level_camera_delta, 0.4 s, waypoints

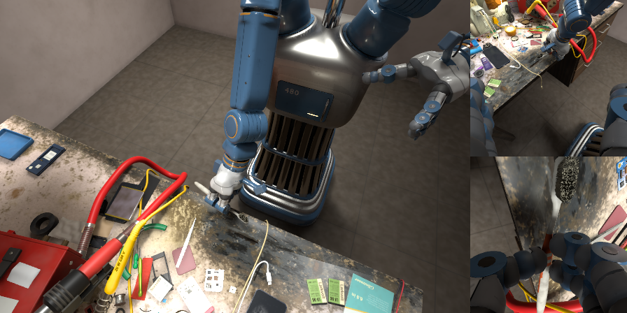R -39 599 293, -25 91 -34, -53 -42 -73, 1, tips 0 -13 107, 15 10 111, -16 11 111. L 299 345 378, -83 49 -26, -33 -5 94, 115, tips 0 72 116, 15 -71 117, -15 -71 117. Camera 655, -2 81 58, 100 2 0

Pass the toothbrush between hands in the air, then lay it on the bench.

R500495501500499500499t500502499i499500500m500498499 L500500500
